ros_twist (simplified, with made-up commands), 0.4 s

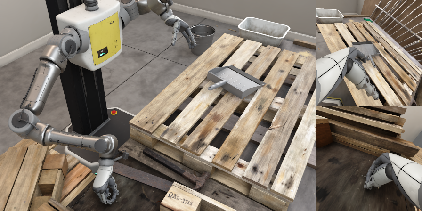R 564 -530 3, 39 0 -92, 2 -100 0, 0, tips 19 45 122, 21 56 123, 7 47 78, -11 43 70. L 493 141 393, 54 -53 -65, -42 -84 34, 104, tips 9 10 133, 25 -112 135, 7 -113 135, -11 -113 131. Camera 1107 -1015 1095, -42 64 -64, 84 55 0

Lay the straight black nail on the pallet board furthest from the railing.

right_twist: {linear: {x: -0.002, y: 0.000, z: 0.054}, angular: {x: 0.00, y: 0.00, z: 0.00}}
right_gripper: {position: 0.000}
right_thumb: {thumb_x: 0.000, thumb_y: -0.015, thumb_z: 0.008}
right_index: {index_x: -0.003, index_y: 0.015, index_z: 0.010}
right_middle: {middle_x: 0.000, middle_y: 0.000, middle_z: -0.006}
right_ring: {ring_x: 0.000, ring_y: 0.000, ring_z: -0.007}
left_twist: {linear: {x: 0.000, y: -0.001, z: 0.000}, angular: {x: 0.00, y: 0.00, z: 0.00}}
left_gripper: {position: 0.104}
left_thumb: {thumb_x: 0.000, thumb_y: 0.000, thumb_z: 0.000}
left_index: {index_x: 0.000, index_y: 0.000, index_z: 0.000}
left_middle: {middle_x: 0.000, middle_y: 0.000, middle_z: 0.000}
left_ring: {ring_x: 0.000, ring_y: 0.000, ring_z: 0.000}
